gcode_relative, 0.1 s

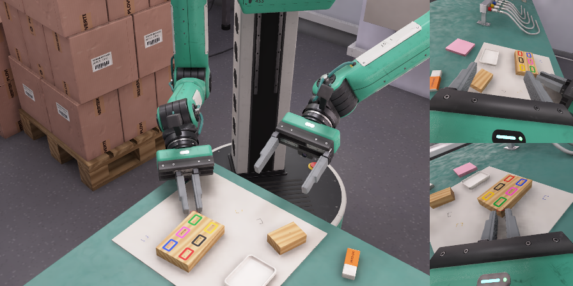R 638 -299 20, 93 5 -36, 5 -100 0, 15. L 672 -134 107, 69 -64 -34, -68 -74 0, 88. Camera 1404 -353 751, -79 10 -60, 13 99 0

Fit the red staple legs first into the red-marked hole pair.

T1 G91 G1 X1.2 Y-0.3 Z-0.3
